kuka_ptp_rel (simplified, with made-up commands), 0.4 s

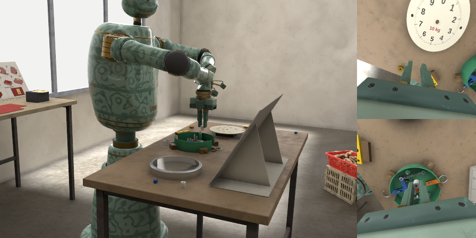R joints 89 26 -104 109 104 -91 36, 401 -76 95, 1 0 -100, 97 -23 1, 14. L joints 85 46 -99 125 103 -97 114, 367 174 106, 0 1 -100, 6 -100 -1, 22. Torso joints 344. Base. Camera 707 -1673 458, -25 95 -21, 97 26 2

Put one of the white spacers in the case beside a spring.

R: PTP_REL {A1 -1.70, A2 1.69, A3 -1.20, A4 2.83, A5 -2.79, A6 0.54, A7 -1.46}
R: GRIP(8.1)
L: PTP_REL {A1 0.03, A2 0.01, A3 0.00, A4 0.06, A5 0.01, A6 -0.02, A7 0.05}
